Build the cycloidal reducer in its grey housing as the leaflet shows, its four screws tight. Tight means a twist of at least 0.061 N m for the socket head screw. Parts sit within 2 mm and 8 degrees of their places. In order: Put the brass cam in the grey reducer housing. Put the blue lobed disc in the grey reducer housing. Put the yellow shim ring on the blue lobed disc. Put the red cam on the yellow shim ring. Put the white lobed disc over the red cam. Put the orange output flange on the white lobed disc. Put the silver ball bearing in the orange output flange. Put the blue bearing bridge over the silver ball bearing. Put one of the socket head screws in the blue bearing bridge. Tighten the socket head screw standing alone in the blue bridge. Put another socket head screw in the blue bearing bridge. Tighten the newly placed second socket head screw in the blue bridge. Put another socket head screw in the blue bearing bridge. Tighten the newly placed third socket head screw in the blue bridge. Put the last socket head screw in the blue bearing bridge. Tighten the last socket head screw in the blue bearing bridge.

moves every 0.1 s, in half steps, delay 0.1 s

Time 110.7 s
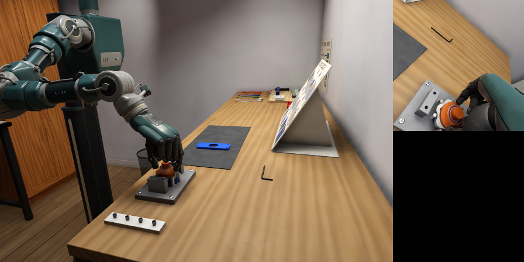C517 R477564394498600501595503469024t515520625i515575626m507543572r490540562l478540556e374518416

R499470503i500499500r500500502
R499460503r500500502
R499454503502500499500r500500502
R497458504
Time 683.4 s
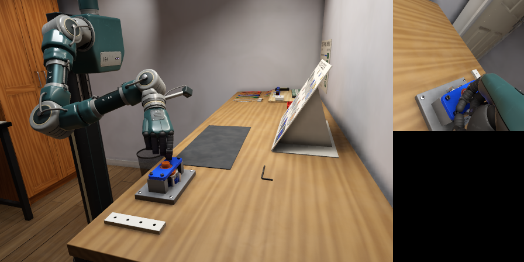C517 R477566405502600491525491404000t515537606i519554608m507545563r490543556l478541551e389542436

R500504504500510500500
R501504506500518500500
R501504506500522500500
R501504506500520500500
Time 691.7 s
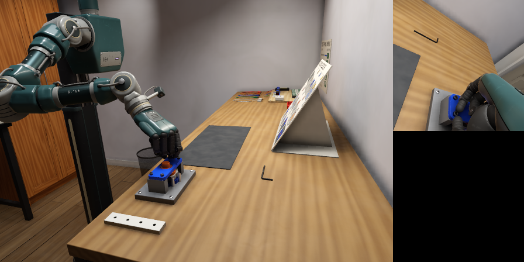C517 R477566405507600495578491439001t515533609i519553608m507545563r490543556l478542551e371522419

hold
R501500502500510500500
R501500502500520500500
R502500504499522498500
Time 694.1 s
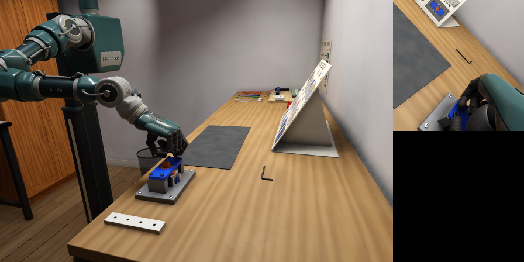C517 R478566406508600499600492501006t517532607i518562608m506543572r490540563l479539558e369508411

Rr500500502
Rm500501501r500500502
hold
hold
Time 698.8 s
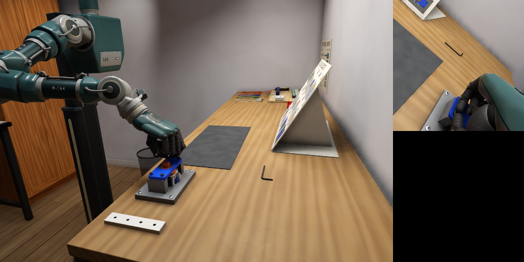C517 R478566405509600497596491475000t517536606i519553608m506544570r490541563l479539557e368509412

R497502504500520500500
R497502504501520502500t502508496
R497502504501520502500t502509496i502492496m500500499
R497502504498520501500
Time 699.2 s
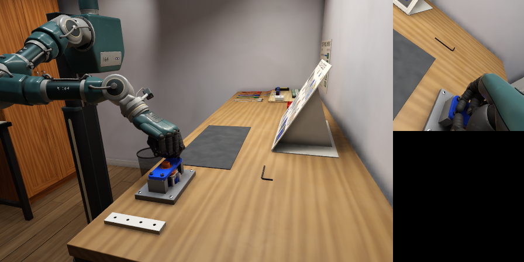C517 R478566405508600497592491461000t517536606i519553608m506544570r490541562l478540556e369512414

R498502505498518501500t502510495i501491495r499500499
R499502507500512500500t501511494i499490494l500500499
hold
Rt502512493i499489493m500500499r500501499
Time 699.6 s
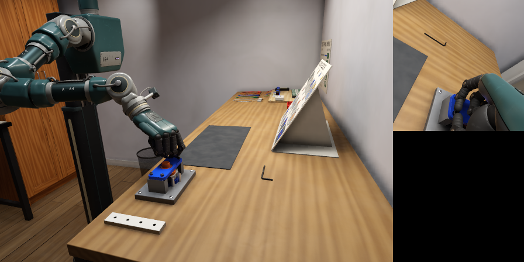C517 R477566405508600495586491450000t517536606i522553608m506544569r490541561l478540556e369516415

R500502504
Rt504513492i501487492
hold
Rt504514491m500500499r500500499l501500499
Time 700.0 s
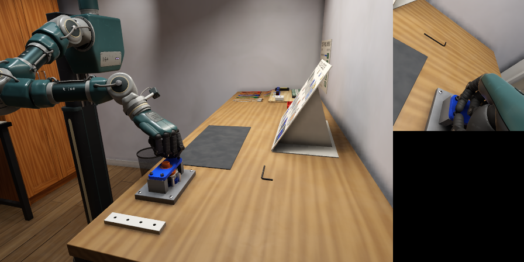C517 R478566405508600495586491450000t516536606i519553608m506544568r490541560l478540555e370516415

hold
Rt504516491i503486491
hold
Rt505517490i503485490m500500499
hold
Rt505518489i503484489r500501499l500500499
R499504503500506500500
R497502504500514500500t505519488i503483488
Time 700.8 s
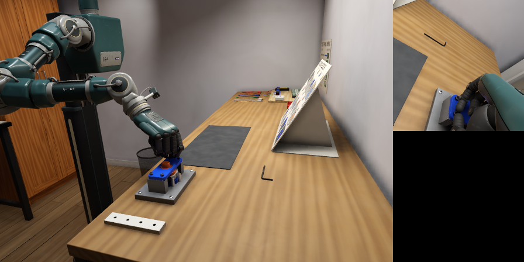C517 R478566405508600495586491449000t516536606i519553608m507544566r490542559l478540554e370516415

R497502504500518500500
R498504505500516500500t505520487i504482487m500501499r500500499l500501499
hold
Rt506521485i504481486
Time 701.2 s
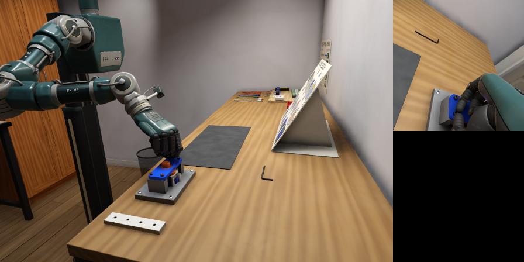C517 R478566405508600494579490440000t516536606i519553608m507544566r490542558l478541553e371518417

R499504503501502502500
hold
Rt506523484i505480485m500500499
hold
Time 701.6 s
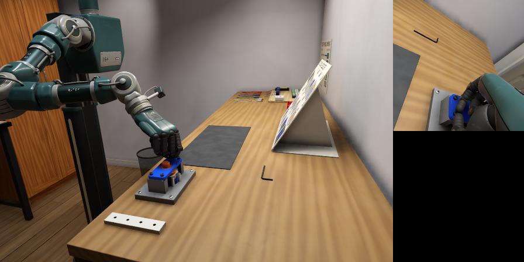C517 R477566405507600494579491439000t516536606i519553608m507545565r490542558l478541552e371519417

R500504504500508500500t506523483i505479484m500500499r500501499
R497504504500516500500t506524482i505479483
R497504504500520500500
R498504505501520502500t507525481i506478482m500500499l500500499
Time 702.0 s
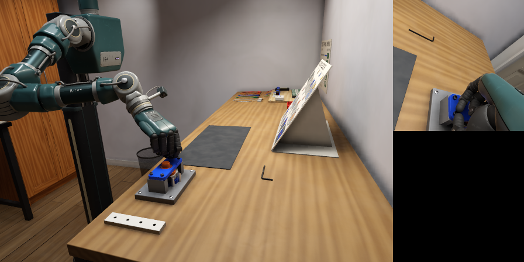C517 R477566405507600494574491434000t516537606i519554608m507545564r490543557l478541552e372520418

R500504504501514502500
Rt507526480i506477481r500500499
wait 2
R499498503500500500500
hold
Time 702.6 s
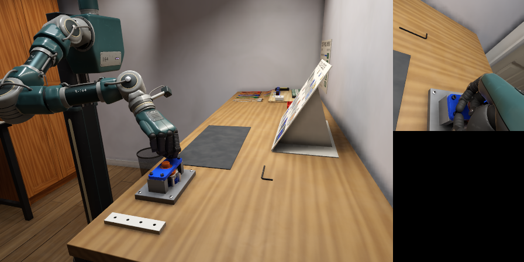C517 R477566405506600494569491428000t516537606i519554608m507545563r490543556l478541551e374523419

hold
R499500503
Rt505517488i504485489
R499502503t501503498i501497498
R500504504t500499500i500501500
Rt500498500i500502500
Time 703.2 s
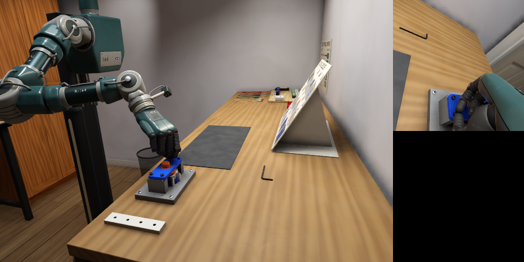C517 R477566405506600494569491428000t516536606i519553608m507545563r490543556l478541551e374523419

Rt500497500i499503500
Rt500497500i499503500
Rt501494500i499508500m500499503r500499502l500500501
Rt501490501i499513500m500500506r500497504l501497503
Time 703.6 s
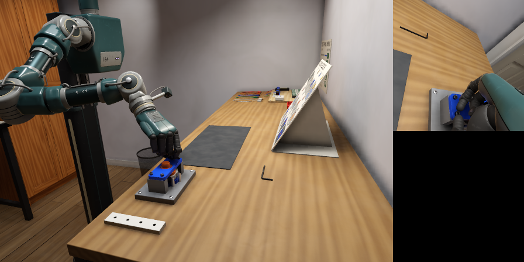C517 R477566406506600494569491428002t516534606i519556608m507545563r490543556l478541551e374523419

Ri499511500m500500506r500498506l501498505
Rt500496500m500500506r500499504l501499503
Rm500499505l501500502
Rr500500502l500500502
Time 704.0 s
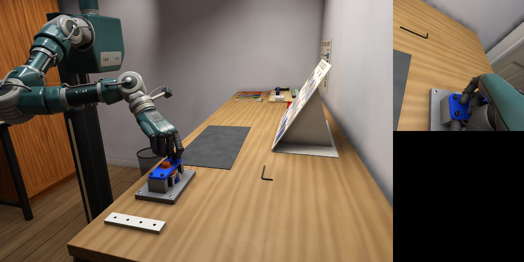C517 R477566406506600494569491428017t516524607i517569608m507544570r490540562l479539556e374523419

R499494503l500500502
R499480503t501500500r500500502l500500502
R496462502r500500502
R493444504501500502500r500500502l500500502
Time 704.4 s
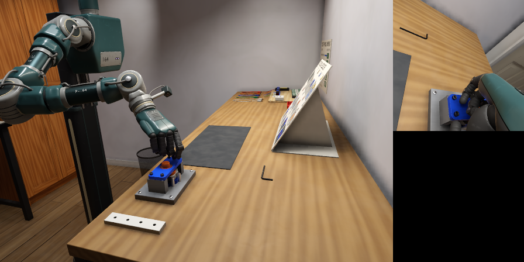C517 R477565406506600494569491428017t517524606i517569608m507543574r490540564l479539558e374523419

R487430506504500504500
R477422512505500506500
R465426515505500506500m500500501
R462438517504500504500
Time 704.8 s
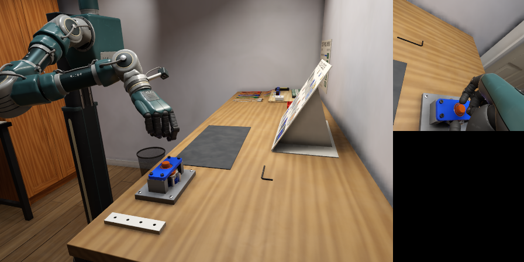C517 R474551407503600496569495428017t517524607i517569608m507543574r490540566l478539560e374517415

R463452516504500504500
R471466513
R479478508504500503500
R492490506
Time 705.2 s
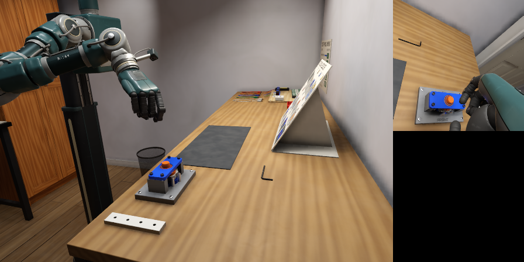C517 R467540409501600499569499427017t517524607i517569608m507543575r490540566l478539560e369510412

hold
R499498503
hold
hold
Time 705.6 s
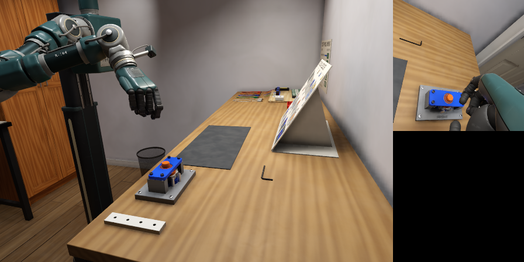C517 R466539410500600500569500427017t517524607i517569608m507543575r490540566l478539560e369509412

hold
hold
hold
hold
